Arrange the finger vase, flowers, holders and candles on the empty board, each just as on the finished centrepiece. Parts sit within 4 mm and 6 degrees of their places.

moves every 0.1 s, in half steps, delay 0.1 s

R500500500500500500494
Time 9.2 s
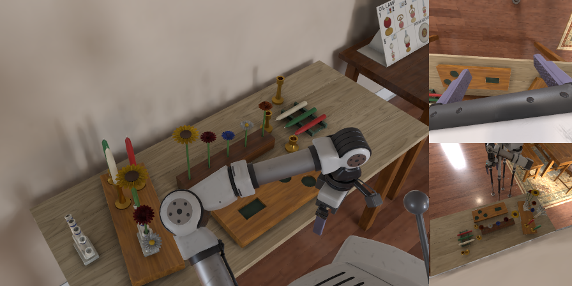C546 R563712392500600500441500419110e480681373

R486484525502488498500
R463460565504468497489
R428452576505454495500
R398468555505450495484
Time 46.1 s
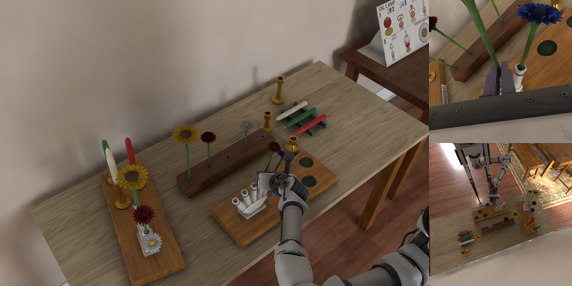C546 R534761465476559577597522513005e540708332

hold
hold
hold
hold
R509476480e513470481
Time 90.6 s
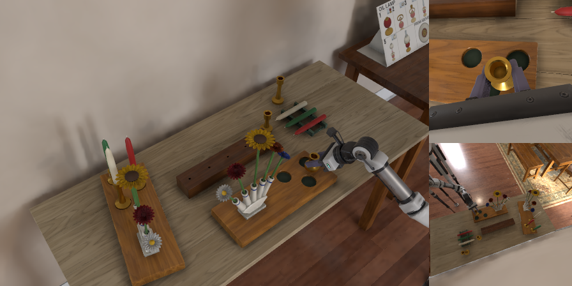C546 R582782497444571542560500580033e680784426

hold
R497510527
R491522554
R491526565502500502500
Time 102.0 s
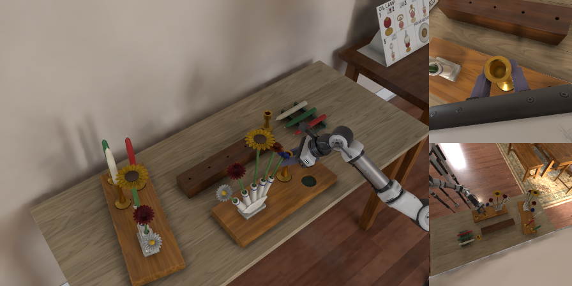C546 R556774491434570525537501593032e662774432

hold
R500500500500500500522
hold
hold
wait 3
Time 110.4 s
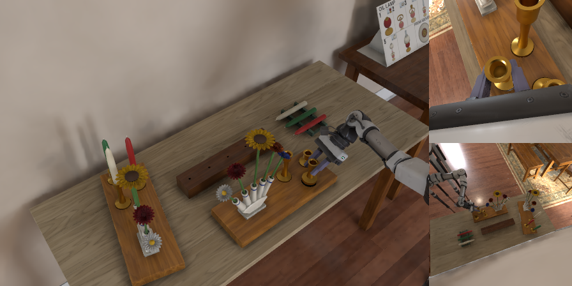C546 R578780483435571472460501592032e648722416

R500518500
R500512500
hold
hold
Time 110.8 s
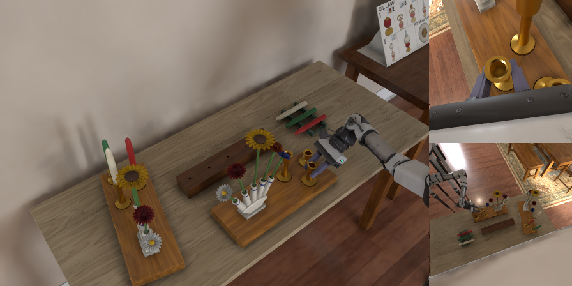C546 R578783482435571472460501592032e648724417

R500500500500498500522
hold
R500500500500500500500
hold
hold
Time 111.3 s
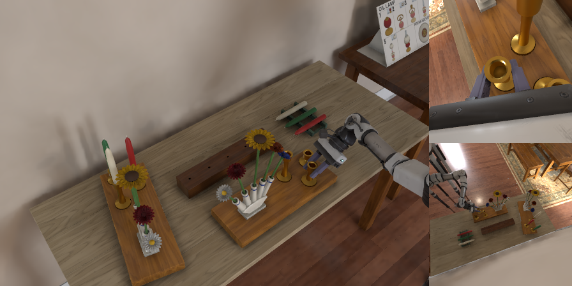C546 R578783483436571471460501592040e648724417

hold
hold
hold
R518472509
R538446518
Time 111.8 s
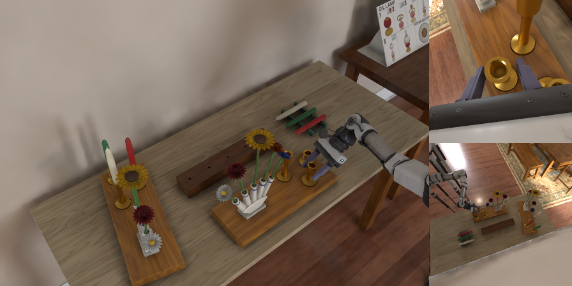C546 R578783482435571471460501592054e648724417

R547432524502500498500
R544440533503498493496
R539458562511496482500
R534480591519494468493
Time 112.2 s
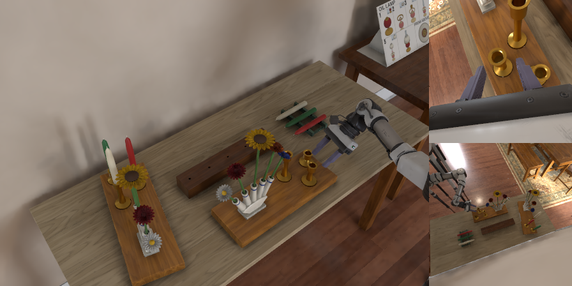C546 R587770489438573472460500591054e647719417

R522502610523492459500
R508516614525492457500
R496526614525492457500
R490530614525492457496
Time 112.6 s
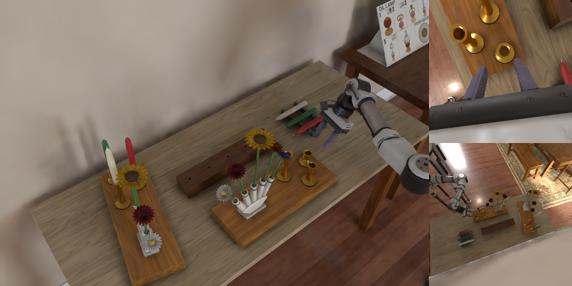C546 R590771510462591483454497589047e638723432

R488532616525492459500
R486530616525492459500
R486530616525492459500
R486530616525490459495
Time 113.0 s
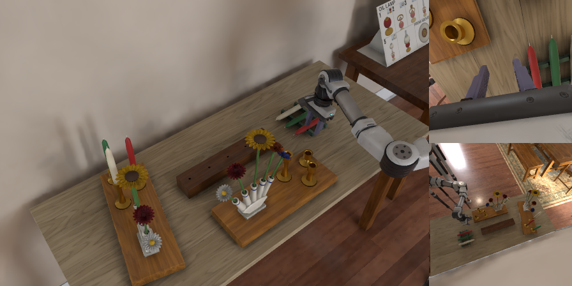C546 R588777534491600498448497585043e631730451

R486528616525490459500
R486526614525492459500
R484522604524494463500
R485520596521494468500
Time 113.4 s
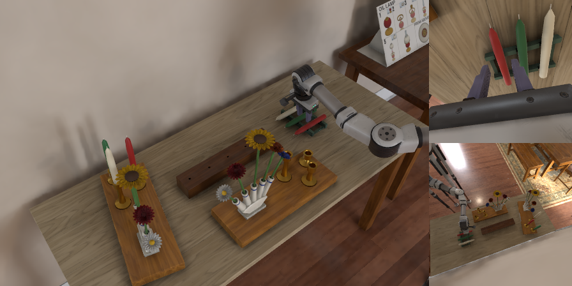C546 R585782557520597515442500582038e629734475

R489516575516494475500
R495508540510496486497
R495502509504498497500
R498498498500500502497
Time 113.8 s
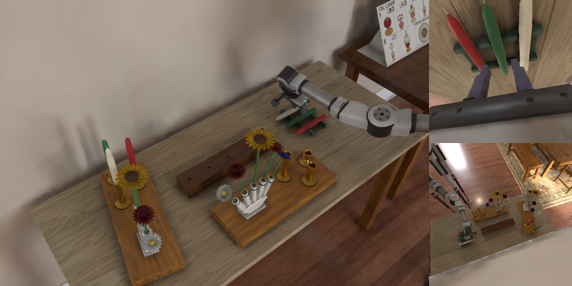C546 R584785570534591525440501580038e632732496

R498500500500500502497
R498500500500500502497
hold
hold
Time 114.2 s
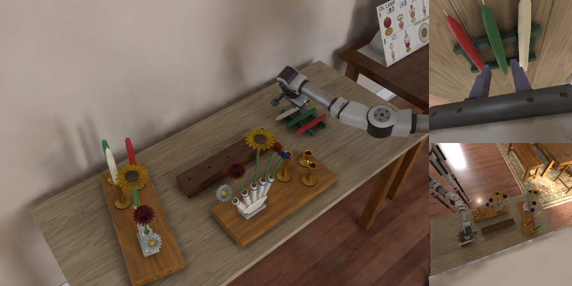C546 R583785570533591525440500580035e632733495

hold
R509524505
R518548511
R525564514498500498500
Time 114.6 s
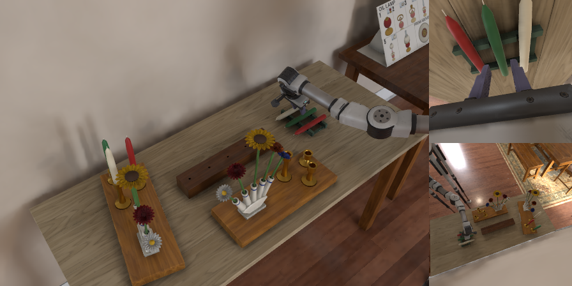C546 R585788570533591525440500580035e632733495

R523560514
R519550513
R514536510
R509520506
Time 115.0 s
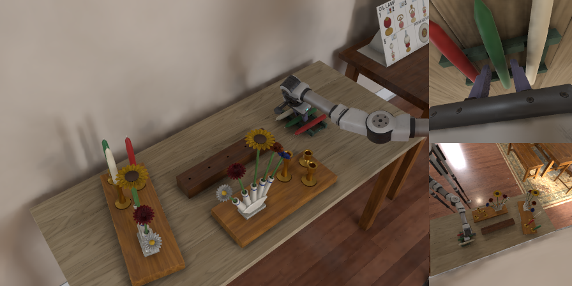C546 R589799573534591524440501580035e633739496

hold
hold
R498500500500500500465
hold
R500500500
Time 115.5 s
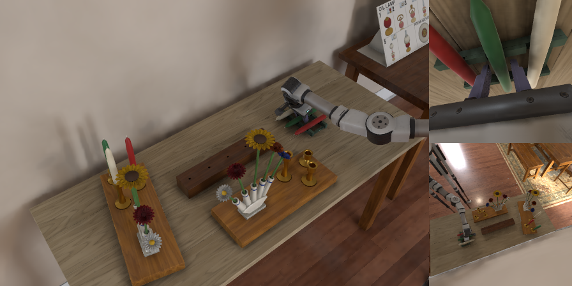C546 R589801573534591524440501580035e634741496

hold
hold
hold
hold
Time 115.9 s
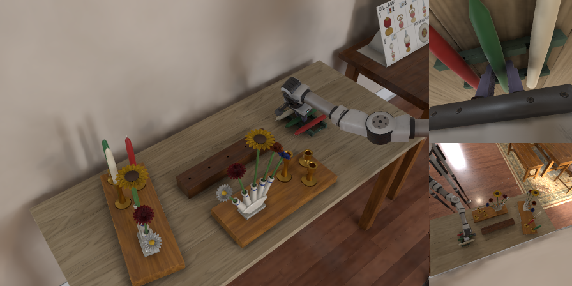C546 R589800573534591524440501580020e634741496

hold
R500470498500500502500
R499440494501500504500
R498428478494502513500
R501438457486504525500
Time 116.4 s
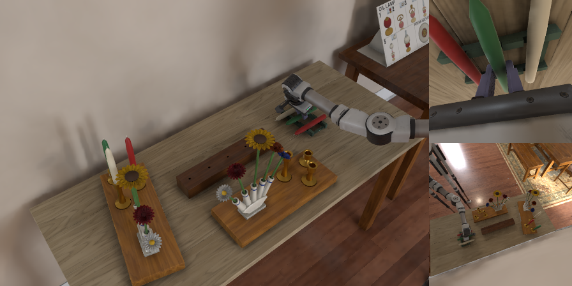C546 R589795573532592524440500580020e633739493

R499448439480504534500
R500452429477506541500e488478419
R501458423475506543500
R500460421473506543500
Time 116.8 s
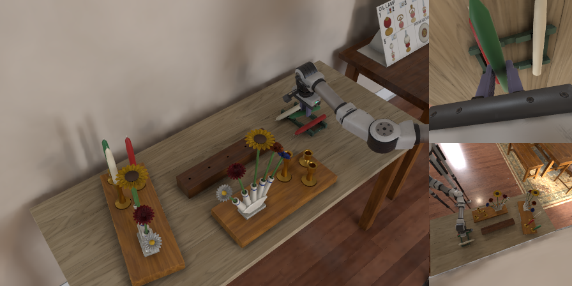C546 R589784562512599512442497581020e629734478

R500462419473506543500
R501464416473506543500
R501468416473506543500
R501468414473506543500
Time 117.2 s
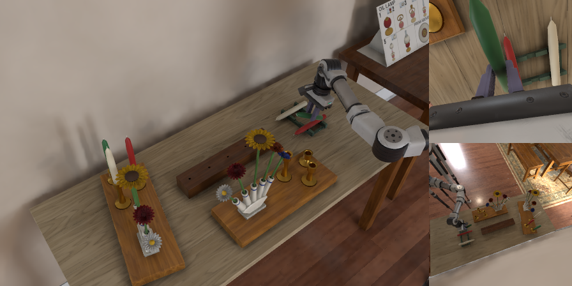C546 R589776546481598494447495585020e629727464

R501466416475506543500
R501464416475506543500
R501464416473506543500e514416451
R503464416473506543500e517398458
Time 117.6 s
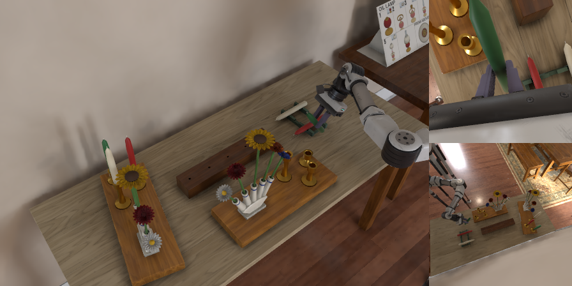C546 R590769528452585480453494588020e630719451

R503462416473506543500e521398468
R504462418475504543500e521424472
R504462418473504543500
R505464424474504539500
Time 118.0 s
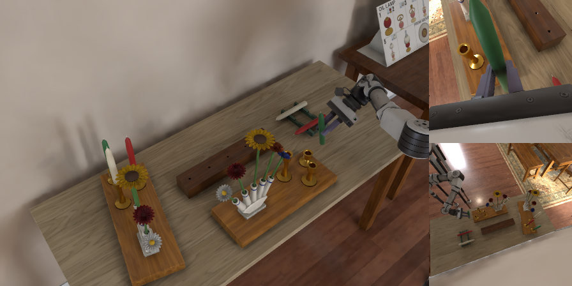C546 R590762511427561469458497591020e634700444

R503476451484504525500
R503490481
R500498498498500502500
hold
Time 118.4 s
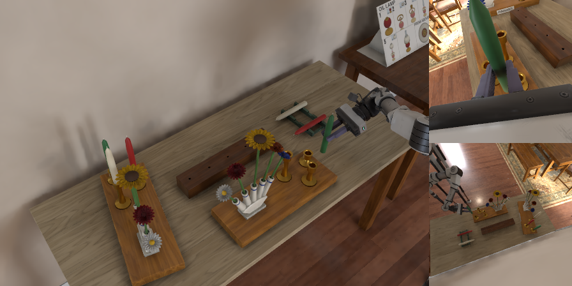C546 R591757501417543465461500592020e637694440

hold
R473512511500498500500
R451524519
R443528522
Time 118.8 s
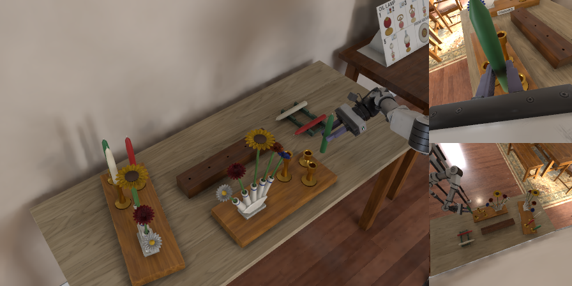C546 R590757501417542464460500592020e637694441

R453522519
R472518511e493504518
R487518506e495494519
R496520503e497490517
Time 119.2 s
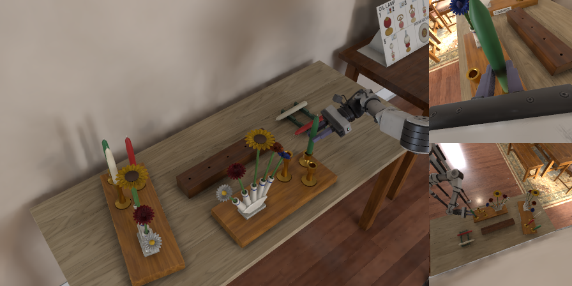C546 R580762505417542463460500592020e634698446

R500524502500500500500e495498519
R500530500e495506515
R500530500
R500520500
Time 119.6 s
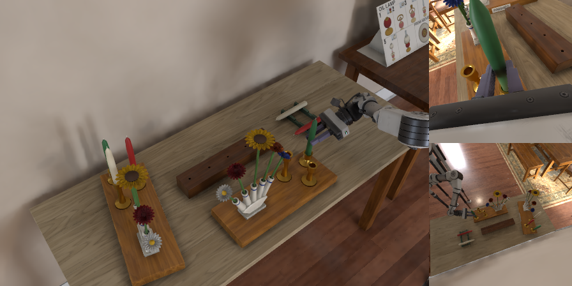C546 R580767505417542463460500592020e633697449

hold
hold
R500500500500500500500
hold
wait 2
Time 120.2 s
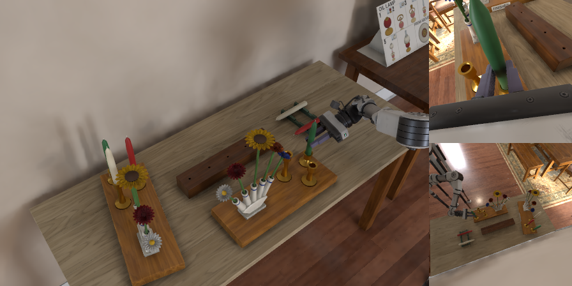C546 R580769505417542463460500592020e633698450

R500500500500500500520
hold
hold
hold
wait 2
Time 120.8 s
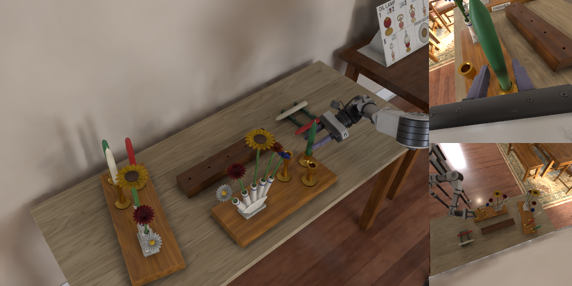C546 R580769505417542463460501592040e633698450

hold
hold
R504498501
R524484510
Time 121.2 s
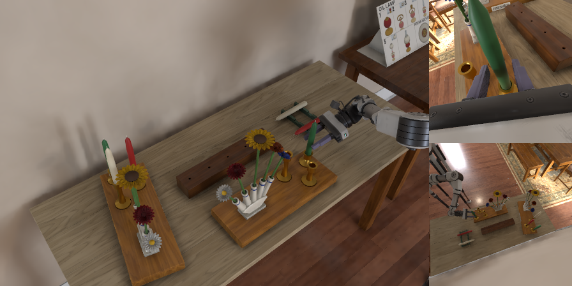C546 R580769505417542463460500592040e633698450

R544468519502500500500
R550464530505500495500
R541474537508500488500
R522496553516500477500
